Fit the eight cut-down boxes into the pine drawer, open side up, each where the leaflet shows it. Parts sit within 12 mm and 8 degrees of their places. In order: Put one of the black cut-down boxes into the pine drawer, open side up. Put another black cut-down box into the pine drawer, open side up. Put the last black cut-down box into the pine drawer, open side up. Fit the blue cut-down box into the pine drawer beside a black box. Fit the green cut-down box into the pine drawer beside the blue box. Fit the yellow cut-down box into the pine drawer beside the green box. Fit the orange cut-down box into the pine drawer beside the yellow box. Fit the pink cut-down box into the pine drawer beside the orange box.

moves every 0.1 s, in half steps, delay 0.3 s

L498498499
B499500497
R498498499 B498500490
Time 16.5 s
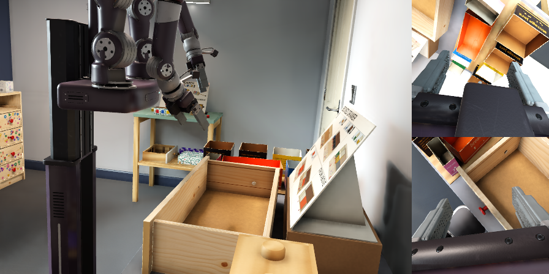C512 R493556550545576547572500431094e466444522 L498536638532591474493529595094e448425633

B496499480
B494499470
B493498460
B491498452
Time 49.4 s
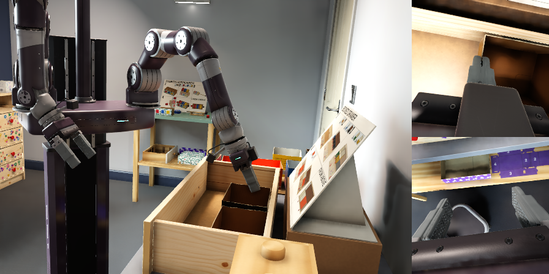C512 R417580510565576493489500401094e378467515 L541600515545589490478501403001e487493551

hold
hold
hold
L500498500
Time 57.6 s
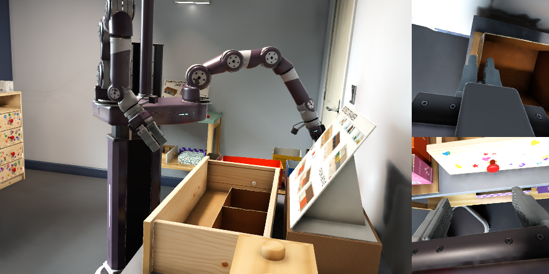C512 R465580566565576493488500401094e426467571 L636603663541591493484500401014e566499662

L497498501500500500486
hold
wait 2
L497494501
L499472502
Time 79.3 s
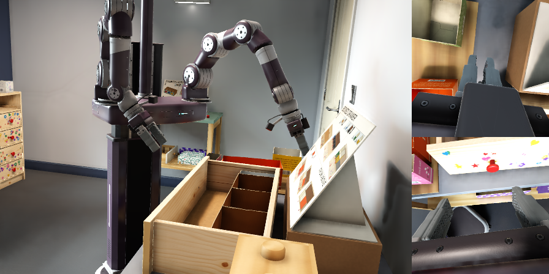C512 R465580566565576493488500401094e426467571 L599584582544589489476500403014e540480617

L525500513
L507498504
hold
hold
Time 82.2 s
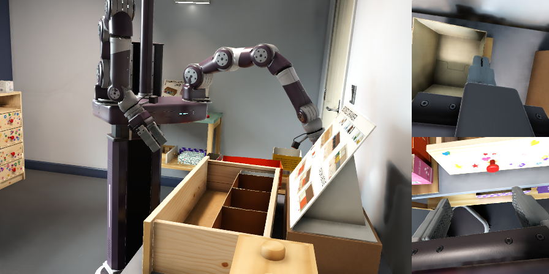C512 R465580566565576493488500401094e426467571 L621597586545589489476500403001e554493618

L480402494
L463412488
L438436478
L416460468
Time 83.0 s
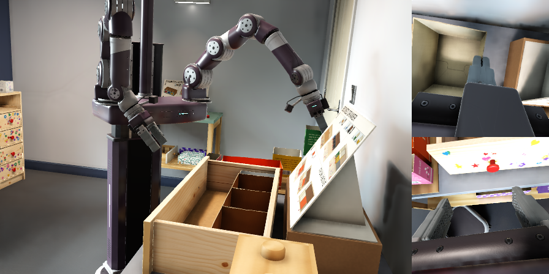C512 R465580566564576493488500401094e426467571 L606564580546588488476500403001e536469619

L401504466
L401504466
L401504466
L401504466
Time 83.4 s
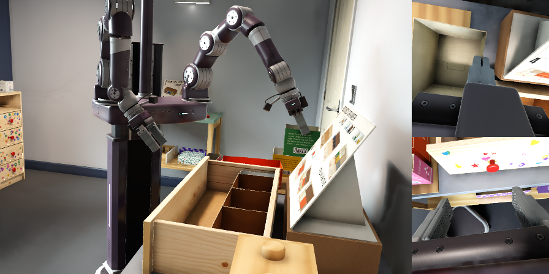C512 R465580566564576493488500401094e426467571 L585564573546588489477500403001e524465616

L401502466501498503500
L401502466
L401504466
L401504466
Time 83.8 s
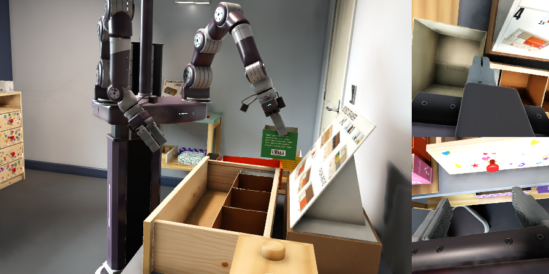C512 R465580566565576493488500401094e426467571 L564565565546588489477500403001e513463612

L402504464
L405504466499500502500
L412502471
L420502473
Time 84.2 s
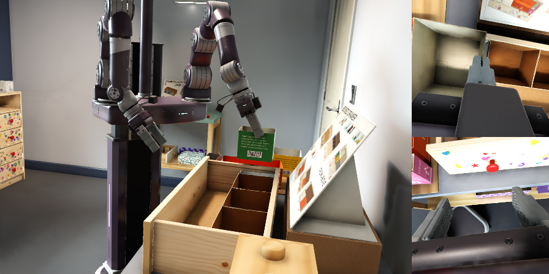C512 R465580565565576493488500401094e426467571 L543566557546588490478501403001e502464607

L435502480
L450502485
L472500492
hold
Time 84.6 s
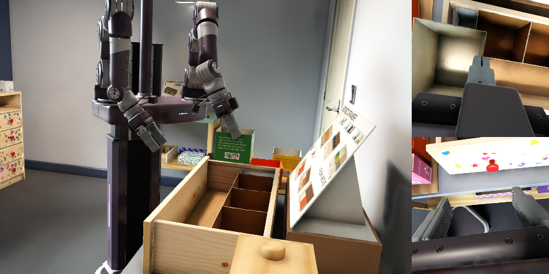C512 R465580565565576493488500401094e426467571 L524566550546588490478501402001e494466604

L499500502
hold
hold
hold
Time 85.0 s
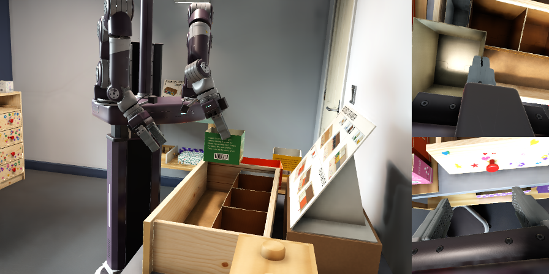C512 R464580565565576493488501401094e426467571 L520567548546588490478500403001e492467603

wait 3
L501504510
L500510514
L499512509
L500514504
L498518503
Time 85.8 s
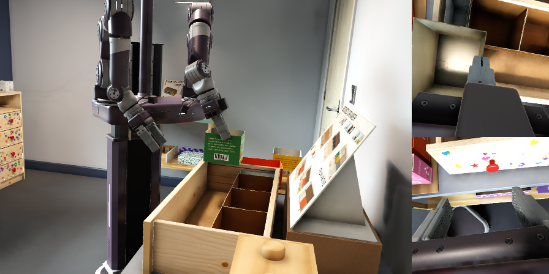C512 R465580565565576493488501401094e426467571 L520568549546588490478500403001e492467603

L498522503
L495520504
L492518505
L492520505500500500500
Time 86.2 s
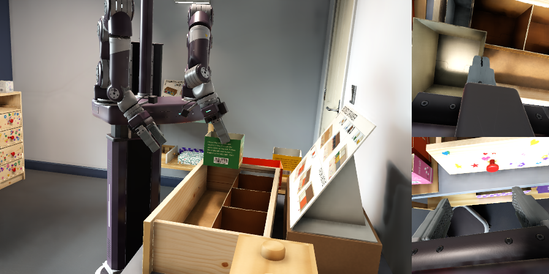C512 R465580565565576493488501401094e426467571 L519572550546588490478500403001e492469601

L496524502
L499532502
L501540503
L503550502
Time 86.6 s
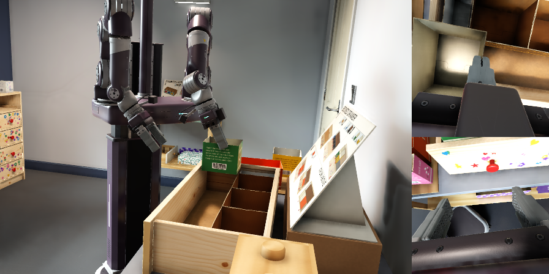C512 R465580565565576493488500401094e426467571 L518577550546588490478500402001e491472599

L503556502
L501556503
L500552504
L500544507
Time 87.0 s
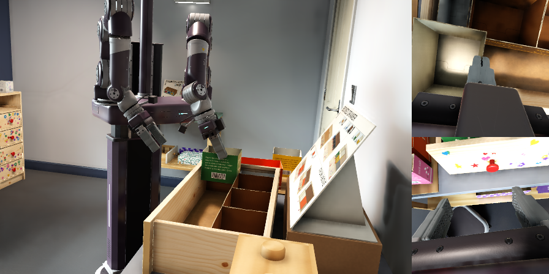C512 R465580565565576493488500401094e426467571 L518585550546588490478501402001e491478595

L501536510
L501524510
L501514510
L502508508
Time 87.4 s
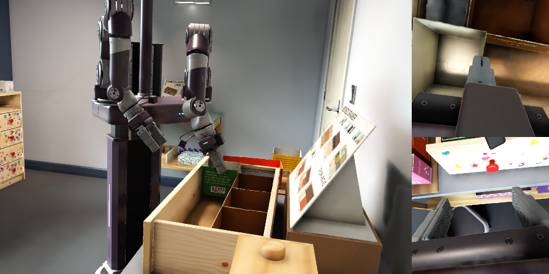C512 R465580565565576493488500401094e426467571 L519598551546588490478501402001e491488591

L501502506
L501500506
hold
hold
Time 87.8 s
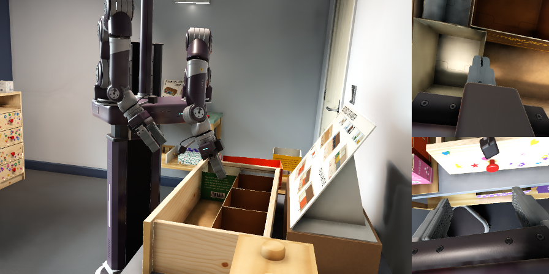C512 R464580565565576493488501401094e426467571 L519602552546588490478500403001e492489590

L501500506500500500513
hold
hold
hold
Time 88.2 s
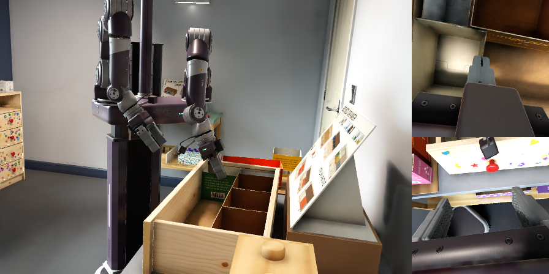C512 R464580565565576493488501401094e426467571 L519602553546588490478501403014e492489590

L499484502
L499460502
L501436503
L501418503
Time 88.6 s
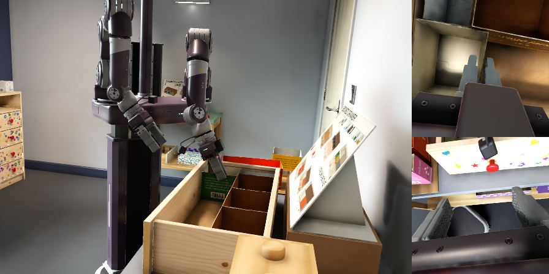C512 R465580565565576493488501401094e426467571 L519601553546588490478500403014e492488591

L514412516500498500500
L538418533
L560432552
L572450562
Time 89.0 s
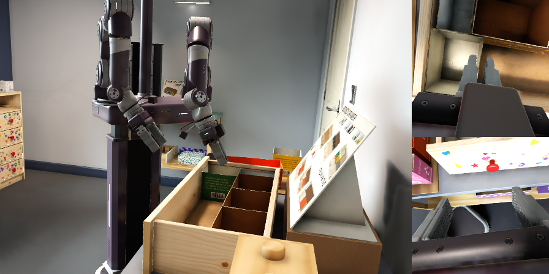C512 R464580565565576493488501401094e426467571 L520584554546588489478500403014e492476598

L578462568502498501500
L579466573
L578466575
Re499500502 L576468574e535466550
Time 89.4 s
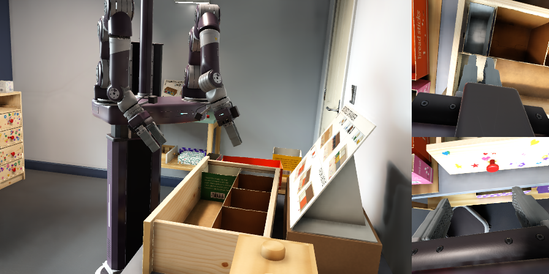C512 R465580565565576493488501401094e426467571 L535573566545589490478500402014e500465611

L575468576502500501500
L574468577
L573468579
L572468581
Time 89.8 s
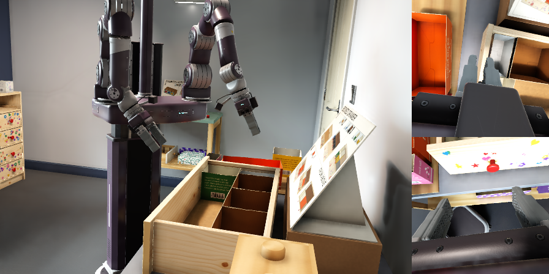C512 R465580566565576493488501401094e426467571 L551566582544589490478499402014e508457623

L571470582503498499500
L568472583
L567474585
L565476588
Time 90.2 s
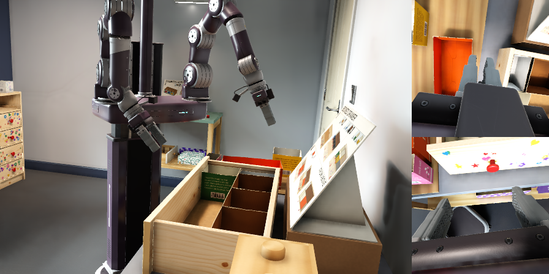C512 R465580566565576493488501401094e426467571 L567559599543590490478499402014e512452634

L561482591
L557486593502498501500
L555490593
L552496597
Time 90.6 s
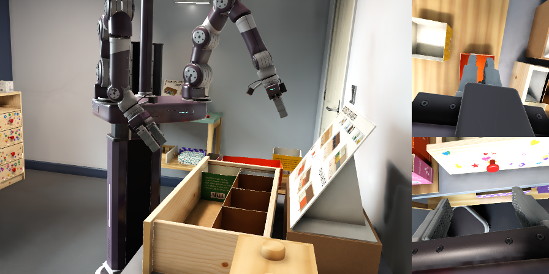C512 R465580566565576493488501401094e426467571 L581555618543590490478499402014e518449642

L548502604
L543512608
L536524608503498499500
L528534605
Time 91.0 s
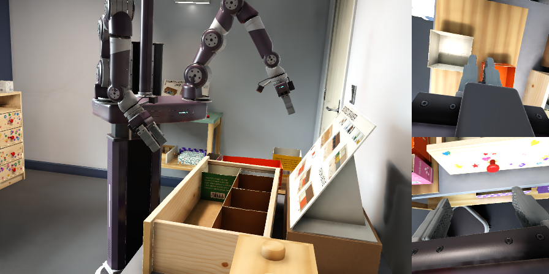C512 R465580566565576493488501401094e426467571 L592555638542590490479499402014e524449651

L522542601
L515548599
L510554596
L506560591503498499500
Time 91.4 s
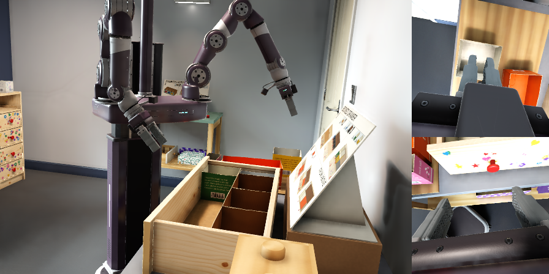C512 R465580566565576493488500401094e426467571 L599562660542590490479499402014e533455661

L502562587
L499560577
L496554563
L494544551
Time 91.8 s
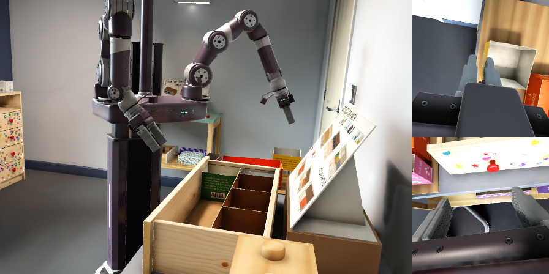C512 R465580566565576493488500401094e426467571 L601575680541590491479499402014e540465673

L495530535
L497514517
L496502502502500501500
hold
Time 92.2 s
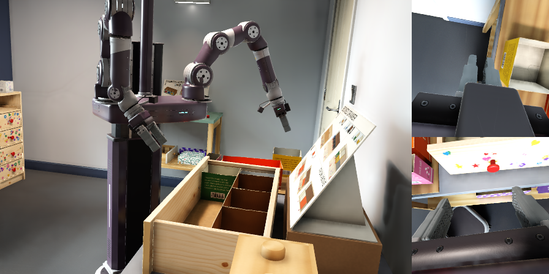C512 R465580566565576493488500401094e426467571 L600585691542590491479499402014e543474681

L498498499
hold
hold
hold
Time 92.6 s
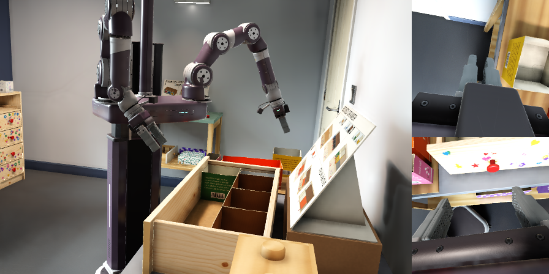C512 R465580566565576493488500401094e426467571 L600586692541591491479500402014e543474681

L498496496
hold
hold
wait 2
B504495500
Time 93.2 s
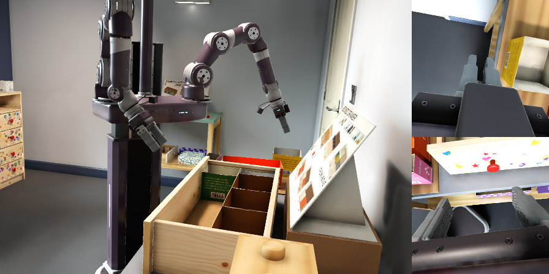C512 R465580566565576493488500401094e426467571 L600586691541591491479500402014e543474681

B511485500
B518474500
B525465500
B530458500
B534453500
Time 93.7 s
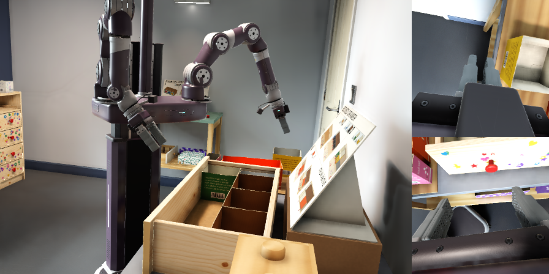C512 R463580562564576492488500401094e423467563 L599586688541591491480499402014e540474674

B535451500
B534452500
B532456500
B527462500
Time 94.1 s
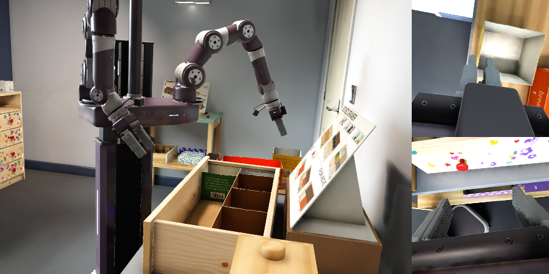C512 R454580538565576493488500401094e414467540 L590585664541591491479500402014e532474650

B521471500
B514481500
B506492500
hold
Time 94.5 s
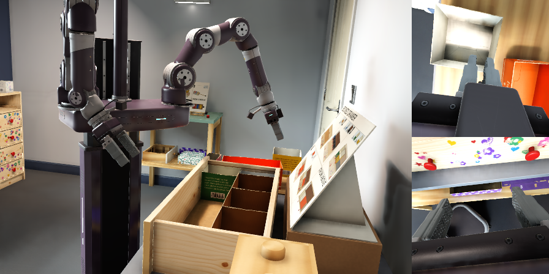C512 R447580517565576493488501401094e407467521 L582585642541591492479500402014e525474631

hold
hold
hold
hold
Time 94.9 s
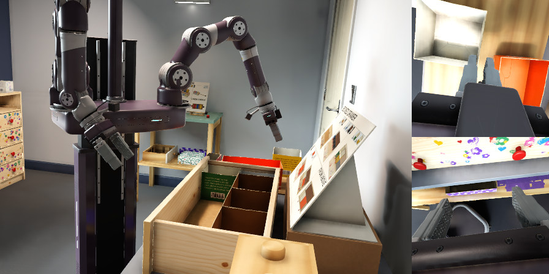C512 R445580514565576493488500401094e406467519 L581586639541591491480500402014e524474629

hold
hold
L499500502
hold
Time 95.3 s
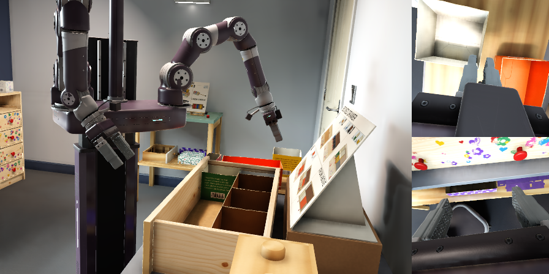C512 R445580513565576493488500401094e406467519 L581586639541591491479500402014e524474629

Re494500513 L499498497
L509510494
L523528491
L536542487
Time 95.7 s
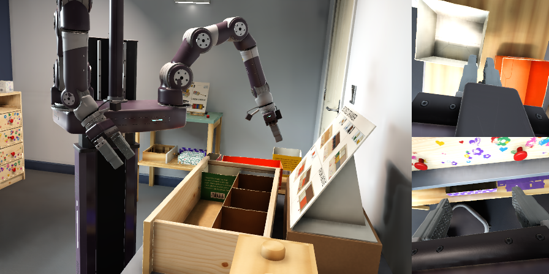C512 R446580514565576493488500401094e406467520 L581586639541591491479500402014e524474629

L540550485499500502500
L535550486
L527546491
L518536495499500497500
